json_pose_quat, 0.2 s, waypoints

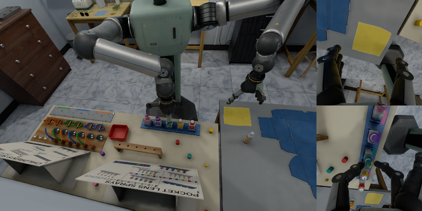R 478 0 877, -6 0 -100, -99 -9 6, 22, tips 0 -21 145, 23 102 129, 0 19 146, -23 102 130. L 419 393 890, -1 0 -100, 4 -100 0, 126, tips 0 76 145, 23 -74 147, 0 -74 147, -23 -74 147. Base. Camera 916 24 1557, -60 -9 -79, 1 99 -12
{"right": {"position": [0.478, 0.000, 0.877], "rotation": [0.021, 0.739, -0.673, -0.020], "gripper": 0.022, "thumb": [0.000, -0.021, 0.145], "index": [0.023, 0.102, 0.129], "middle": [0.000, 0.019, 0.146], "ring": [-0.023, 0.102, 0.130]}, "left": {"position": [0.419, 0.393, 0.890], "rotation": [0.002, -1.000, -0.022, 0.003], "gripper": 0.126, "thumb": [0.000, 0.076, 0.145], "index": [0.023, -0.074, 0.147], "middle": [0.000, -0.074, 0.147], "ring": [-0.023, -0.074, 0.147]}, "base": [0.000, 0.000, 0.000]}

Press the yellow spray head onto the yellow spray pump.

{"right": {"position": [0.479, 0.001, 0.892], "rotation": [0.012, 0.740, -0.673, -0.012], "gripper": 0.023, "index": [0.023, 0.103, 0.129], "middle": [0.000, 0.020, 0.146], "ring": [-0.023, 0.103, 0.129]}, "left": {"position": [0.418, 0.393, 0.890]}}
